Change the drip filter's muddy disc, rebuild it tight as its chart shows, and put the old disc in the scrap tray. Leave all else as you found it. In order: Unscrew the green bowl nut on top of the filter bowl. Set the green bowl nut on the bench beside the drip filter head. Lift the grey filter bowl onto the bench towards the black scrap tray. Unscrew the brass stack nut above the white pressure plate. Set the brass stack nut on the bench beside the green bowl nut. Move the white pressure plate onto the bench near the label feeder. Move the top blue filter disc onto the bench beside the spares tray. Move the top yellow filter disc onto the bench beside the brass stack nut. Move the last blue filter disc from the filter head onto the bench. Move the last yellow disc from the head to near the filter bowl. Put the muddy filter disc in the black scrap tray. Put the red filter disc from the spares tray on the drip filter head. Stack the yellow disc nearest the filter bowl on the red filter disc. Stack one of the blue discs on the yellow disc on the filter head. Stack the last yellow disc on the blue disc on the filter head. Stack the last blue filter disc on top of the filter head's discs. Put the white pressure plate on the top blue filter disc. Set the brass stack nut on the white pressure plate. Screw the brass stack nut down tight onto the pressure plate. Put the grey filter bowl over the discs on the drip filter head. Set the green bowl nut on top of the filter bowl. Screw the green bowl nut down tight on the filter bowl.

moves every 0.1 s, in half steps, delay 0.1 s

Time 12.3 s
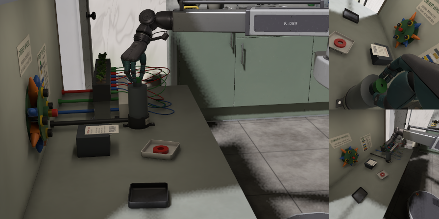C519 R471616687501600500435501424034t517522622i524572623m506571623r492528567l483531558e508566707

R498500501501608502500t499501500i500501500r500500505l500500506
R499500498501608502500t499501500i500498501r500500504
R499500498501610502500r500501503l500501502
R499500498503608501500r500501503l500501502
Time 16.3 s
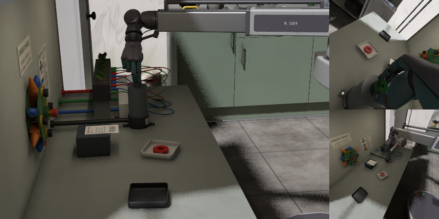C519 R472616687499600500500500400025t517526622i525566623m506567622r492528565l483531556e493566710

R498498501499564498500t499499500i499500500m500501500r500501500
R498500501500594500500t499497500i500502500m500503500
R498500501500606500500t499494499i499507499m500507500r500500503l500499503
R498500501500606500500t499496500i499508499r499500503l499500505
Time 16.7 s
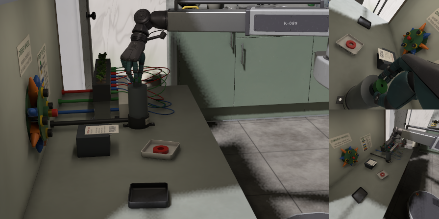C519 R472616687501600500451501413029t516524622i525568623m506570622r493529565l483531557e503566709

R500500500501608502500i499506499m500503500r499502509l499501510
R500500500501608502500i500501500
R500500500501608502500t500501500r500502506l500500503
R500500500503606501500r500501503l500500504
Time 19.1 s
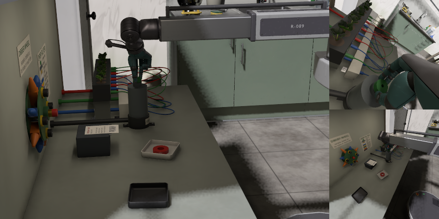C519 R472616687500600499511501599023t515528622i523566623m506565623r492530573l483531564e494566661

R498500501500394500500r500499496l501500496
R498500501500392500500r500499496
R498500501499392503500r500499496l500500498
R499500503499394503500r500499496l500500498
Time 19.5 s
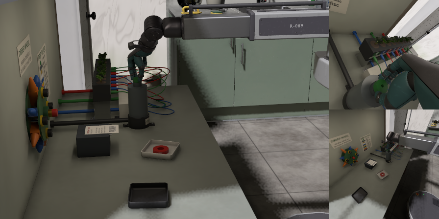C519 R472616687501600500429501571023t515528622i523566623m506565623r492529569l484530559e518566670

R498500501498392501500
R496500502498392501500r500500496l500501499
R496500502496392502500
R498500501496392502500
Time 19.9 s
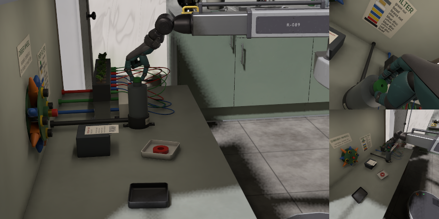C519 R472616687501600501400501508022t515528622i523566623m506565623r492528566l483530557e524566683

R498500501497392499500
R498500501497392499500
R497498499497392499500
R497498499497392499500t501526489r499500498l501500500
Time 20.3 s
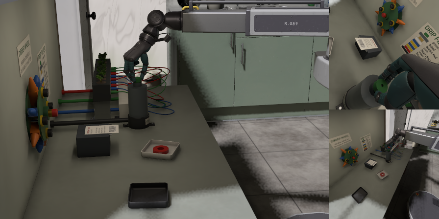C519 R472616687500600501425501434022t516528622i523566623m506565623r492529565l483531557e516566701

R498498501496394497500t500520493i499490498m499491497r500500498
R498498501496400497500t500507498i500497499m500497499r500500499l501500500
R497498499499416498500t500499500i500501500m500501500r500500501l500500501
R497498499499464498500
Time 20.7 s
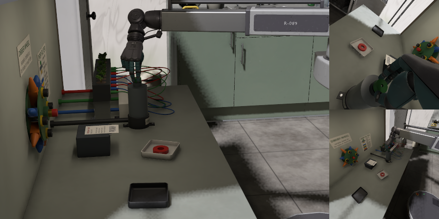C519 R472616687499600501497501400024t516527622i524567623m506566623r492528565l483531556e493566710

R500500500498516496500t500499500m500501500
R500500500499564498500i500501500m500501500
R500500500499594498500t500497500i500503500m500503500r500500499
R500498500500604500500t500494500i500506500m500506500r500500503l500500502
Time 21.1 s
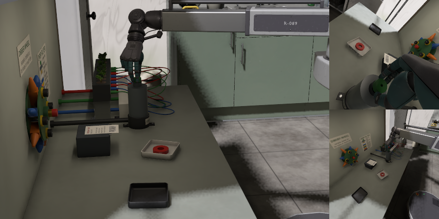C519 R471616687500600500469500405028t515525622i524568623m506567623r492528566l483531557e498566710

R500500500500608500500r500500505l500501505
R500500500500608500500t500498500i500503500r499502509l500499508
R500500500501608502500r499502508l500501509
R499500498503608501500r499501503l500500506
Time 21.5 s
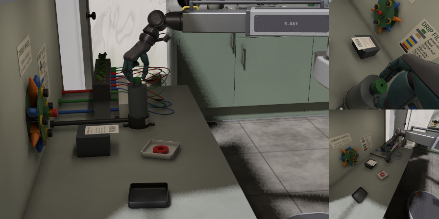C519 R471616687501600500410501456038t515520622i524574623m506573623r492529572l483530563e517566701

R499500498503608501500t500501500r500501503l500500504
R499498498501608502500r500501502l500501502
R499500498501608502500r500501502l500501502
R498500501502608499500l500501502
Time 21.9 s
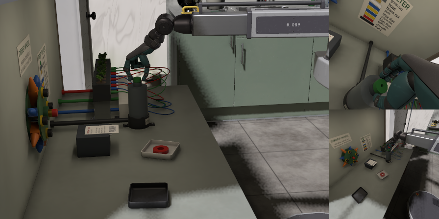C519 R472616687500600499406501534037t515521622i524574623m506573623r491531577l482531568e524566683

R498500501504608498500l500501502
R498500501504610498500l500501502
R498500501502610499500
R497500499502610499500
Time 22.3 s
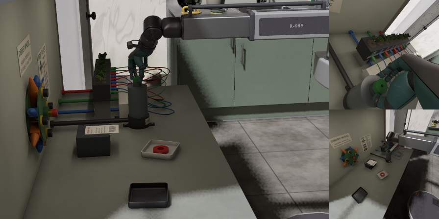C519 R472616687499600499468501595037t515521622i524574623m506573623r491531578l482532570e509566664

R498500501504608498500t500502500i500496500m500498500
R498500501501604497500t500506500i500493500m500495500
R498500501501596497500t500509500i500493500m500491500
R498498501501560497500t500510500i500493500m500495500
